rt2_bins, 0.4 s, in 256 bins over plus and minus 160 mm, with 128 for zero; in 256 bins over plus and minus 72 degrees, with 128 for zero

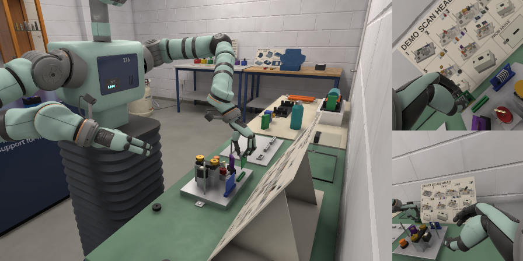R 389 -234 211, 14 81 -57, 98 -17 0, 35, tips 13 15 104, 20 63 105, 6 63 105. L 547 60 105, -1 -6 -100, -100 1 1, 8, tips 13 -29 104, 17 -49 105, 3 -49 105. Base. Camera 803 -643 469, -49 80 -36, 85 52 -2

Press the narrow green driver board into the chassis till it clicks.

0 128 128 128 128 128 128 142 128 128 128 128 128 128 128 128 128 126 115 117 128 128 128 255 128 128 128 128 128 128 128 128 128 128 128 128
